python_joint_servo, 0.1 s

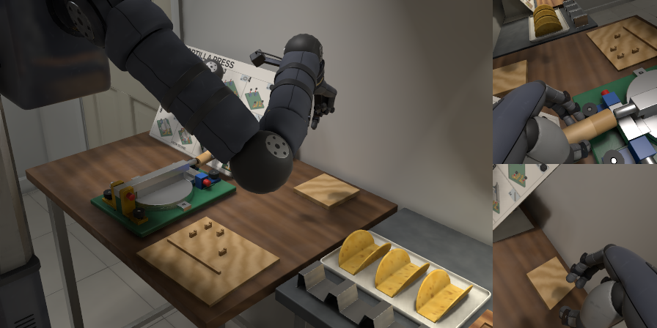R joints 20 48 -22 115 48 -71 10, 508 -250 224, 0 0 -100, 91 42 0, 32, tips 15 23 124, 24 70 125, 6 70 125, -10 40 66, -21 39 60. L joints 52 22 -77 66 105 -65 -51, 453 26 79, -41 -3 -91, -6 100 -1, 24, tips 15 -26 124, 24 -65 125, 6 -65 125, -10 -43 56, -22 -42 51. Torso joints 919. Base. Camera -333 -988 699, 59 66 -46, 75 -67 0
right.servo_j([0.346, 0.837, -0.386, 2.008, 0.844, -1.248, 0.173])
right.gripper.move(0.032)
right.move_thumb(0.015, 0.023, 0.124)
right.move_index(0.024, 0.070, 0.125)
right.move_middle(0.006, 0.070, 0.125)
right.move_ring(-0.010, 0.040, 0.066)
right.move_little(-0.021, 0.039, 0.060)
left.servo_j([0.901, 0.385, -1.350, 1.147, 1.825, -1.130, -0.895])
left.gripper.move(0.024)
left.move_thumb(0.015, -0.026, 0.124)
left.move_index(0.024, -0.065, 0.125)
left.move_middle(0.006, -0.065, 0.125)
left.move_ring(-0.010, -0.043, 0.056)
left.move_little(-0.022, -0.042, 0.051)
torso.move(0.919)
base.move(0.000, 0.000, 0.000)

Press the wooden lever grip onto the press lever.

right.move_thumb(0.014, 0.023, 0.124)
left.servo_j([0.903, 0.380, -1.351, 1.141, 1.826, -1.137, -0.897])
left.gripper.move(0.008)
left.move_thumb(0.016, -0.043, 0.120)
left.move_index(0.022, -0.058, 0.123)
left.move_middle(0.006, -0.055, 0.121)
left.move_ring(-0.010, -0.044, 0.056)
left.move_little(-0.021, -0.041, 0.052)
